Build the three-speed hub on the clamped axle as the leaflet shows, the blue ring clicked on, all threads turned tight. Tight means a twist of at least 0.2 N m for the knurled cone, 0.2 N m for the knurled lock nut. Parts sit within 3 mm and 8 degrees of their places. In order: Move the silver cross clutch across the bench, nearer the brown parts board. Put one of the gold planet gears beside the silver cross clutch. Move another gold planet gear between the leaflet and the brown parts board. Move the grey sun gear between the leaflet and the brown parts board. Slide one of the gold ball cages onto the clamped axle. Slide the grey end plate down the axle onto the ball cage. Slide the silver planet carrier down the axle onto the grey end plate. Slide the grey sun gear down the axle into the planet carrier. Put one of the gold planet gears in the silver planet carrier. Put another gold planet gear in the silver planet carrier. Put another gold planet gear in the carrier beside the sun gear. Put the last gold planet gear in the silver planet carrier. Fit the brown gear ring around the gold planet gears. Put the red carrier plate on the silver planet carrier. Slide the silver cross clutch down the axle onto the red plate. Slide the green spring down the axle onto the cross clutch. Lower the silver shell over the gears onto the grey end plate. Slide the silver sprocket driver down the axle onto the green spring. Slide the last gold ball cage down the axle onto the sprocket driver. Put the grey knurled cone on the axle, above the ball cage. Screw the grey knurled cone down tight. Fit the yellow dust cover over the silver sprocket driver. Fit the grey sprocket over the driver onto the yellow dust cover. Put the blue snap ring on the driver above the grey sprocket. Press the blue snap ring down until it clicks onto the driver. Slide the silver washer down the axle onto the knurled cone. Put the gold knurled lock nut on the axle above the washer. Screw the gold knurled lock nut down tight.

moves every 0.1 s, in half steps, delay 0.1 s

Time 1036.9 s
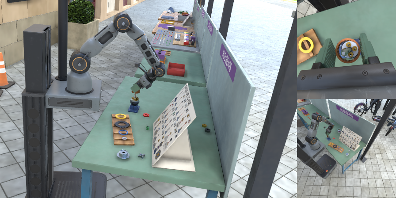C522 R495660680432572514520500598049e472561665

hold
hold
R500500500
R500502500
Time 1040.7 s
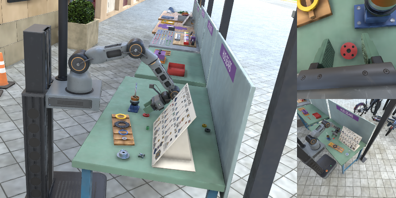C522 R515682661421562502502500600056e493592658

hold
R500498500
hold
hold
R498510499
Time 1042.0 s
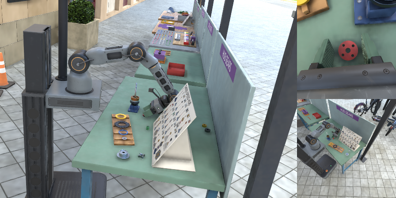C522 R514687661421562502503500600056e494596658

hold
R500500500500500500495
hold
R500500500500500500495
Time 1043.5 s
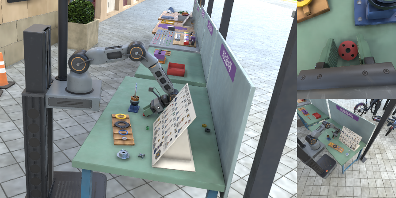C522 R514684661421562502503500600040e493593658

R504436519500480500500
R507432529500472500500
R508434534500466500500
R507440539500464500500
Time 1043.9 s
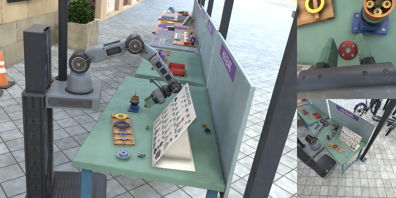C522 R515671667423562488484500599040e490585665

R505444542499464502500
R500446539499464502500
R494446537500466500500
R486444534500466500500
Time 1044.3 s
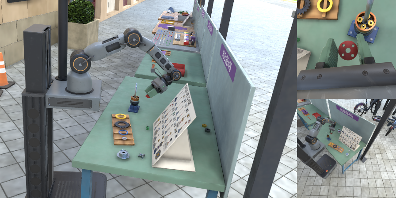C522 R516661674427562470462500592040e486580672

R479444531500464500500
R472446527502464501500
R466446525502466501500
R461450522499470502500
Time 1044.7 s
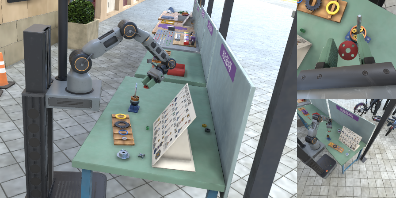C522 R510648681439562451437500578040e476568679

R462456517499474502500
R466472508500482500500
R473488501500490500500
R484498499
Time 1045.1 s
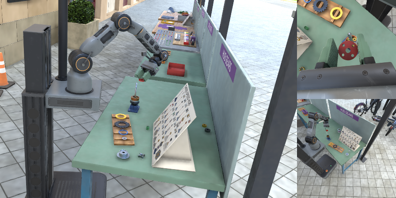C522 R503641683447562442427500568040e468561681

hold
R500500500
hold
R497500498
R489500488
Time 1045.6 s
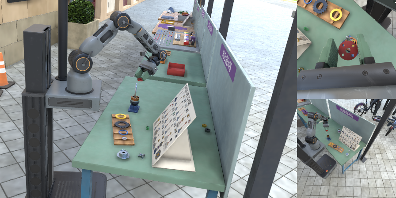C522 R502641683446562442427500568040e467561681

R477502477
R473506472
R476510474
R486514485
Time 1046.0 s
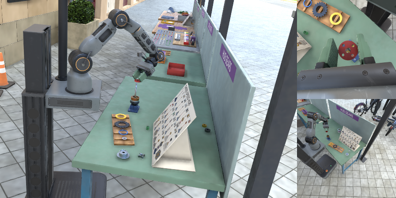C522 R497643678446562442427500568040e465558678

R494518494
R498522499
R500528500
R500540500
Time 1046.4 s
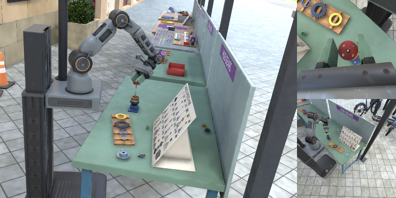C522 R496647677446562442427500568040e466559679

R500554500
R502566501
R502568501
R500554500
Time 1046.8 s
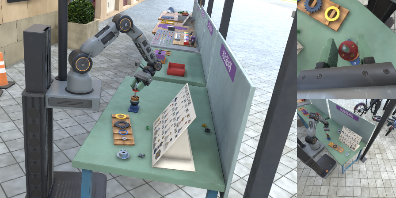C522 R496660677446561442427500568040e472566682

R500538500
R500524500
R500514500
R500510500
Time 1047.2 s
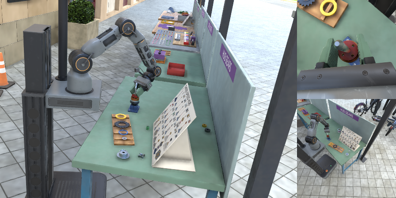C522 R496666677446562442427500568040e475569683

R500510500
hold
hold
hold
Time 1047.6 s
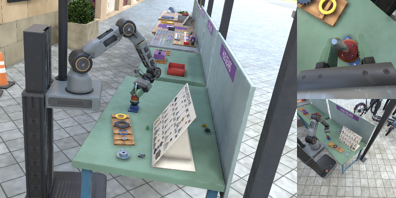C522 R496667677446562442427500568040e475570683

R500500500500500500511
hold
hold
hold
hold
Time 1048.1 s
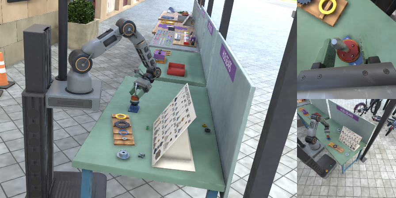C522 R496667677446562442427500568051e475570683

hold
R504492505
R513480513
R523470523500500500495
R527464528
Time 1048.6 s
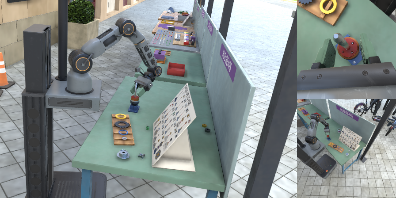C522 R499664680446562442427500568051e475570684

R530464523500498500500
R534468511500498500495
R541474494500498500500
R547480476500498500495
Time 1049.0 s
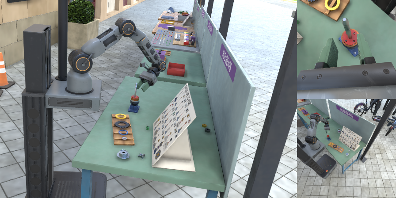C522 R506657682447562442426500567041e475570684

R551490460501496498500
R553500444501494498500
R549512427501494498500
R543522411501494498500
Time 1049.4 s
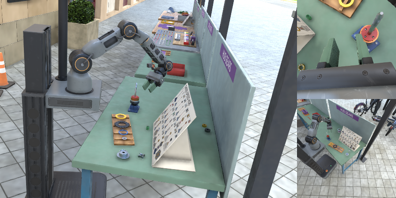C522 R517657672450563441424500565036e479573678

R532528399501492498500
R517526393501490498500
R504522391501490498500
R497520390501490498500
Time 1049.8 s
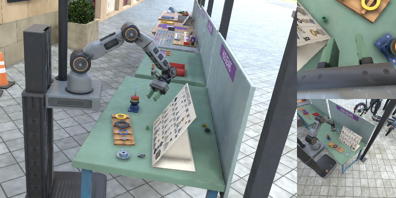C522 R521662650454564439420500560036e482573669

R494520387501490498500
R491518388502490497500
R490516390502490497500
R487516390501490498500
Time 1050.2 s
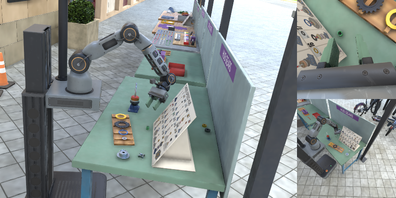C522 R520666626459566437416500555036e482572657

R486516389503490499500
R485516391503492499500
R485516391501492498500
R485516391501490498500
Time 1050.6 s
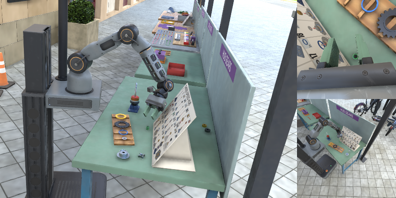C522 R518669603463567435413500550036e481572645

R483516389502490497500
R483516389502490497500
R485518391501490498500
R485518391501492498500
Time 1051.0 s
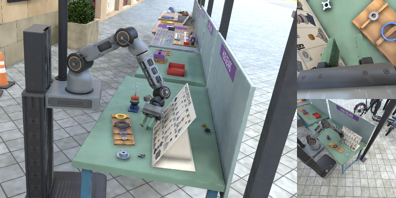C522 R515673580468568434410500543036e479574633

R485520391503492499500
R485522391503492499500
R485524398501492498500
R486524411
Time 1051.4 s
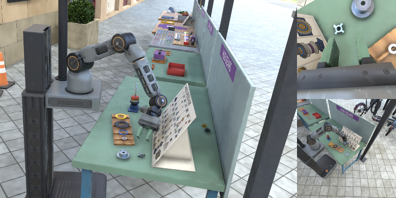C522 R512677558472569434408499539036e477580621

R489524430500496500500
R495524453500496500500
R498518474
hold
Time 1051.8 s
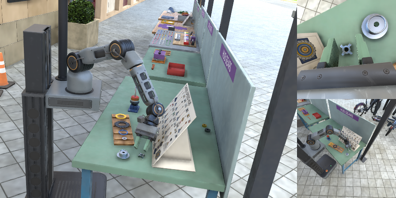C522 R510682547473569433407499537036e476586614

hold
hold
hold
R504510501501498498500
R510520500501496498500
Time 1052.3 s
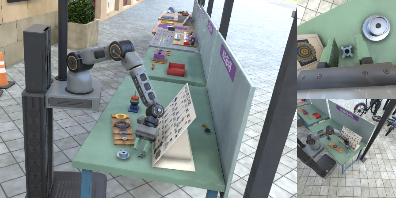C522 R511683547474570433407500536036e476586614

R509524501
R504520501
R500512500
hold
